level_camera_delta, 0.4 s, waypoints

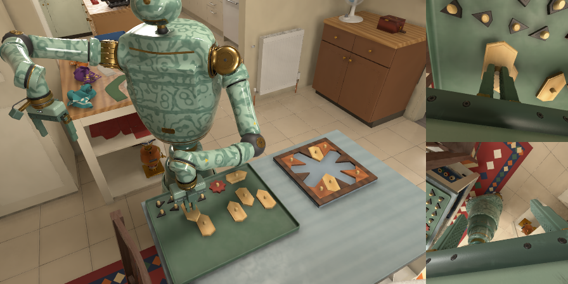R -538 549 739, 0 100 0, -97 0 26, 110. L -116 797 618, -1 100 -1, 90 1 43, 11. Base. Camera 1670, -3 63 77, 100 5 0

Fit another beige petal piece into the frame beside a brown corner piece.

R501500500500500500500 L634499581501488501489 B500500500
